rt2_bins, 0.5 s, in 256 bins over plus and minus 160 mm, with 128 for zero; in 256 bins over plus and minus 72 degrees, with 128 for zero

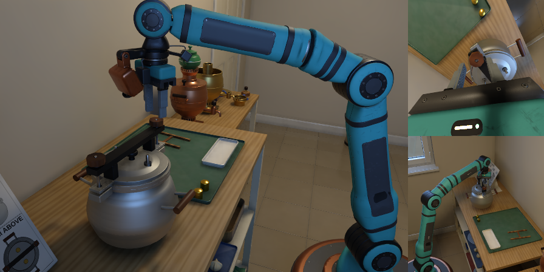R 732 240 298, 0 0 -100, -85 53 0, 47. Camera 414 994 601, 22 -88 -42, -97 -26 4

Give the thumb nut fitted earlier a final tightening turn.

0 127 127 118 128 128 126 145
